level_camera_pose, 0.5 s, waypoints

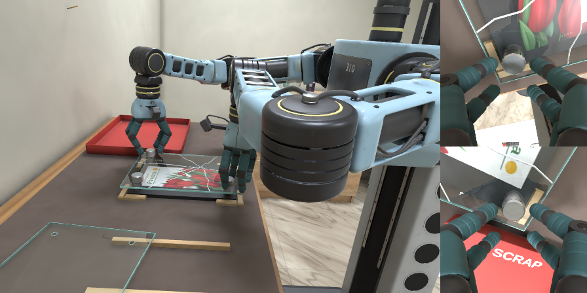R -170 298 761, 0 100 0, -90 0 -43, 33, tips 19 -25 131, 19 25 131, -19 24 131, -19 -24 131. L 57 299 599, -1 100 0, 32 0 95, 34, tips 18 25 131, 19 -25 131, -19 -24 131, -19 24 131. Base. Camera 1118, 2 35 94, 100 -7 0
R457574440500600500410500457033t500500500i500500500m500500500r500500500 L514575400499600500532500595034t500500500i500500500m500500500r500500500 B500500500

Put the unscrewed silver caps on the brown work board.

R463575439500600500433500574034 L510575397500600500600500497033m500500499r500500499
